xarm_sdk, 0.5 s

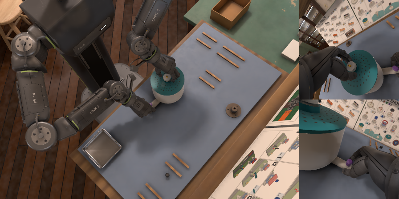R 440 -29 878, 0 34 -94, 100 -1 0, 9, tips 14 24 105, 13 54 105, 6 37 53, -9 36 47, -18 35 42. L 441 78 1000, 0 -1 -100, -92 -40 0, 36, tips 13 -15 104, 20 -64 105, 6 -64 105, -8 -34 55, -18 -33 50. Base. Camera 775 -229 1904, -33 20 -92, 72 69 -11
right.set_servo_cartesian([440.2, -28.9, 878.3, -179.8, -20.2, 89.6])
right.set_gripper_position(96)
right.move_thumb(14.0, 24.1, 104.6)
right.move_index(13.5, 54.3, 104.9)
right.move_middle(5.8, 37.3, 52.7)
right.move_ring(-8.7, 36.0, 46.7)
right.move_little(-18.2, 34.6, 42.5)
left.set_servo_cartesian([441.3, 78.1, 1000.3, 179.8, -0.3, -66.4])
left.set_gripper_position(383)
left.move_thumb(12.6, -15.0, 104.3)
left.move_index(19.8, -63.8, 105.2)
left.move_middle(5.6, -64.0, 105.3)
left.move_ring(-8.1, -34.0, 55.3)
left.move_little(-18.1, -33.1, 49.8)
base.move(0.0, 0.0, 0.0)

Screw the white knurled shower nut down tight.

right.set_servo_cartesian([440.3, -28.9, 878.8, -179.8, -20.1, 89.6])
right.set_gripper_position(0)
right.move_thumb(14.0, 39.0, 99.7)
right.move_index(14.7, 41.2, 100.9)
right.move_middle(5.8, 36.8, 53.0)
right.move_ring(-8.8, 36.3, 46.4)
right.move_little(-17.9, 34.6, 42.5)
left.set_servo_cartesian([443.9, 79.2, 1000.2, 179.8, -0.1, -66.6])
left.set_gripper_position(274)
left.move_thumb(12.6, -20.0, 104.3)
left.move_index(19.8, -58.9, 105.2)
left.move_middle(5.5, -59.0, 105.3)
left.move_ring(-8.8, -34.0, 55.1)
left.move_little(-17.3, -33.3, 49.7)
base.move(0.0, 0.1, 0.0)
